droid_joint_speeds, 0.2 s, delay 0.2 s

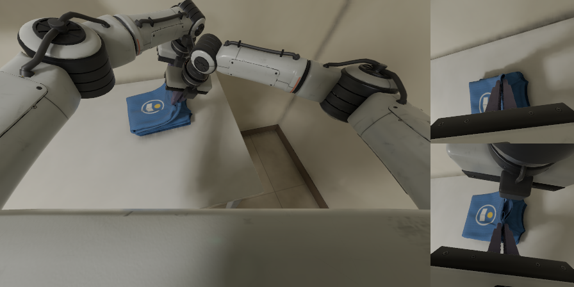R joints 81 6 -84 77 71 -56 57, 564 148 890, 32 50 -80, 34 -85 -40, 7. L joints 93 -3 -110 32 77 -88 -129, 676 189 896, 21 48 -85, 33 -85 -40, 7. Torso joints 313. Base. Head 0 58. Camera 139 0 1267, 53 0 -85, 0 -100 0

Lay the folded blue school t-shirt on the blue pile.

[-0.11, 0.06, -0.03, 0.00, -0.06, 0.09, -0.05, 0.95, -0.20, -0.31, 0.00, -0.59, -0.04, 0.12, -0.21, 0.95, 0.000, 0.000, 0.000, 0.00, 0.00, 0.00]
